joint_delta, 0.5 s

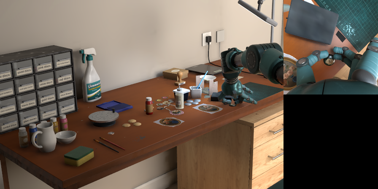R joints 28 74 39 20 40 86, 766 -494 756, 24 -42 -87, -66 -73 17, 11, tips 0 -16 128, 35 100 131, 12 14 131, -12 14 130, -35 100 131. Camera -474 1173 1448, 72 -63 -30, -67 -74 -4

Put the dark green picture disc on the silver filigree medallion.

R476424676490409554501t500499500i500502499m500500500r500501501l500502499
